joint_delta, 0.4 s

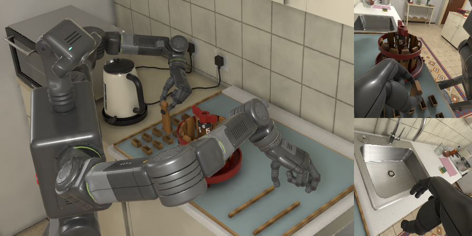R joints 131 46 -125 106 -101 73 -97, 510 -261 266, 0 0 -100, 91 -43 0, 60, tips 15 9 124, 24 84 125, 6 84 125, -10 40 66, -21 39 59. L joints 94 79 -106 85 146 -91 -47, 307 375 160, -62 -33 -71, -48 88 0, 14, tips 15 -26 124, 15 -64 125, 7 -45 63, -10 -42 56, -22 -41 51. Torso joints 379. Base. Camera 70 -1318 1186, 13 83 -53, 98 -20 -7

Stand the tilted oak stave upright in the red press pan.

R500500500500500500500501t500500500i500500500m500500500r500500500l500500500 L475494494496494524478486t503473491i505527489m500500500r500500500l500500501
